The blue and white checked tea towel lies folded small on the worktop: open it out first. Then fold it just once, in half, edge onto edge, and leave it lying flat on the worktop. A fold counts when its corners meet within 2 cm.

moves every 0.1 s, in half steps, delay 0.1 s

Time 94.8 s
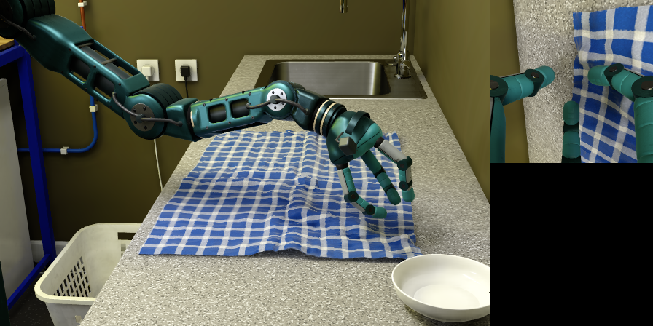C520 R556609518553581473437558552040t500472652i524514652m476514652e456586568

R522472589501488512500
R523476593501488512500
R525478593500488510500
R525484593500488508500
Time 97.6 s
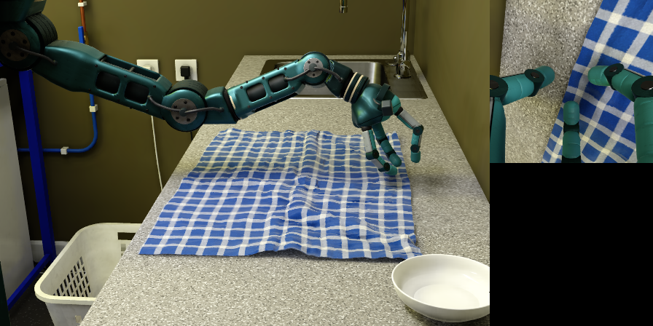C520 R571615572544588483418547531040t500472652i524514652m476514652e467590592

hold
R511512495500500502500
R521522491
R518526490
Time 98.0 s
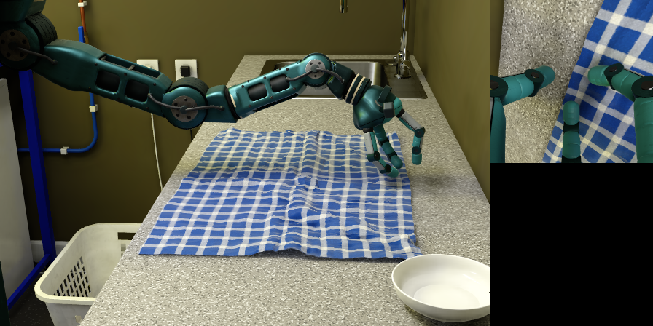C520 R572617572543589483417546532040t500472652i524514652m476514652e468589592

R511526493
R505524497
R502520500
R500514500
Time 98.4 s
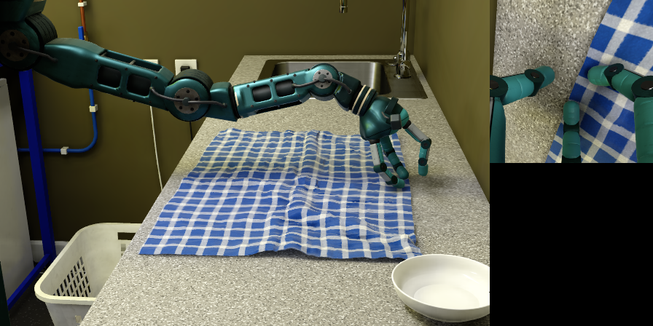C520 R575622571543589483417546532040t500472652i524514652m476514652e469584591

hold
Rm500500501
Ri500500501
Rt500502500i498499501m501499501
Rt500505500i496498500m503498500
R500508500i496497500m504498500
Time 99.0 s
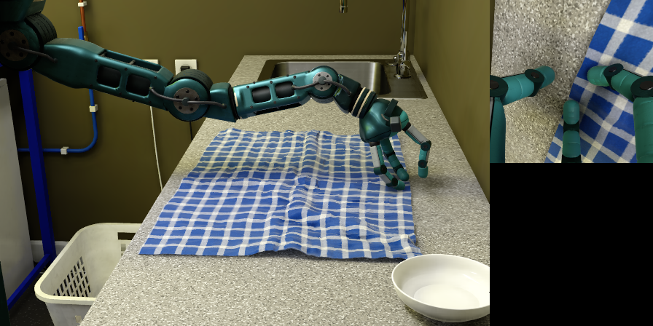C520 R575623571543588483417547532037t500473652i523513653m477513652e469584591

Rt500505500i496497500m504498500
Rt500505500i496498500m503498500
Rt500505500i496498500m503498500
Rt500505500i496498500m503498500
